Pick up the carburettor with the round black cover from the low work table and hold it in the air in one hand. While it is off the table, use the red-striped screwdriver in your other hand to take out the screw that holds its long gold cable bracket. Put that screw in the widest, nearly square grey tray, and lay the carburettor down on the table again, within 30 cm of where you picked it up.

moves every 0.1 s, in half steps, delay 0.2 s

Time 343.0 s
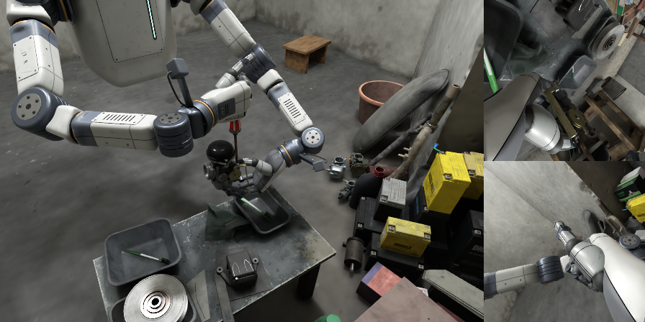C540 R490574407491505599600499510000t567594580i522542571m505541571r489537569l471545573e405577373 L489630387406473481521406525050t512487624i523430625m505413625r483416621l474426609e507588455

R534498499500572500500e427504489 L502500500502464500500
R533498495500568500500l500500499e445484483 L502498500500466500500
R529496493500560500500 L500498500500472500500
R523494492500550498500 L500498500500476502500
R517492491500546498500e512408459 L500498500500478502500
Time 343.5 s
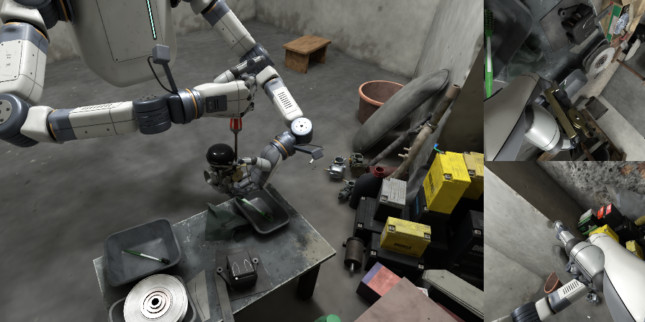C540 R501574406545505589589500455000t567594580i522542571m505541571r489537569l471545573e390576369 L489631386414475455512405530050t512487624i523430625m505413625r483416621l474426609e507595475

R517496485500546498500 L500498500502478500500
R522502476500558500500e539460489 L500498498502474500500
R525500472500570500500e551512511 L500500498500468500500
R523504468500578502500 L500498500500464500500
R521502466500582502500 L500498500500462500500e488498549
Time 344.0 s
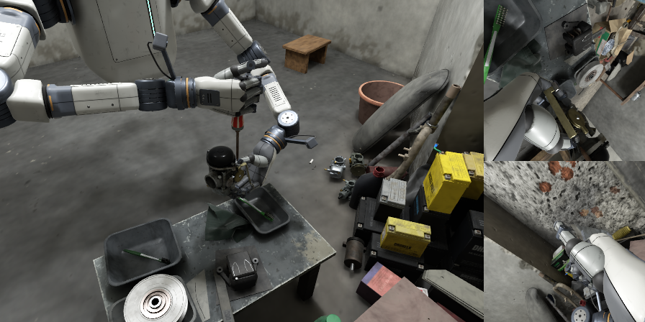C540 R507573401577503563564499423000t567594580i522542571m505541571r489537569l471545573e394562364 L490631385425475438506405531050t512487624i523430625m505413625r483416621l474426609e505596484

R515498463498584500500 L500498500500460500500
R510498461498582498500e581576578 L500498500502460500500
R501498464500574498500e564586592 L500498498500464500500
R497500468502566500500e554568591 L502498498500470500500
R495500471502558500500 L502498498500474500500e509490507
